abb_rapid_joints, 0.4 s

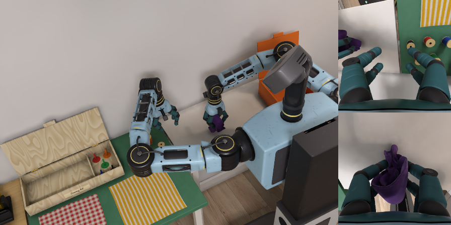R joints 105 -4 -112 81 -70 71 -15, 425 87 873, 0 0 -100, 5 -100 0, 18, tips 19 -17 131, 19 18 131, -19 17 131, -19 -18 131. L joints 92 75 -78 109 104 -98 -59, 427 312 985, -2 -17 -98, 9 98 -17, 49, tips 18 32 131, 19 -33 131, -19 -33 131, -19 32 131. Torso joints 636. Base. Camera -580 602 2042, 69 -21 -69, -40 -91 -12
T_ROB_R: MoveAbsJ [105.3,-3.5,-112.1,80.6,-70.2,70.5,-15.0], vmax, fine, tool0;
T_ROB_R: g_MoveTo 18.2;
T_ROB_R: Set_thumb [18.8,-16.7,131.3];
T_ROB_R: Set_index [18.6,17.7,131.2];
T_ROB_R: Set_middle [-18.6,17.2,130.9];
T_ROB_R: Set_ring [-18.6,-17.7,131.2];
T_ROB_L: MoveAbsJ [91.7,74.8,-77.8,108.9,103.7,-97.9,-59.1], vmax, fine, tool0;
T_ROB_L: g_MoveTo 48.5;
T_ROB_L: Set_thumb [18.2,32.2,131.3];
T_ROB_L: Set_index [18.6,-32.5,130.9];
T_ROB_L: Set_middle [-18.6,-32.6,130.8];
T_ROB_L: Set_ring [-18.6,32.1,131.1];
Set_torso [636.0];
Set_base [0.0,0.0,0.0];

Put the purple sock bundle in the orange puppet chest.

T_ROB_R: MoveAbsJ [111.9,6.9,-108.6,89.2,-67.2,75.6,-17.0], vmax, fine, tool0;
T_ROB_R: g_MoveTo 16.3;
T_ROB_R: Set_thumb [18.8,-16.1,131.2];
T_ROB_R: Set_index [18.6,16.5,131.0];
T_ROB_R: Set_middle [-18.6,15.4,130.3];
T_ROB_R: Set_ring [-18.6,-16.2,130.9];
T_ROB_L: Set_middle [-18.6,-32.9,130.9];
T_ROB_L: Set_ring [-18.6,32.2,130.7];
Set_base [-0.1,0.1,0.0];
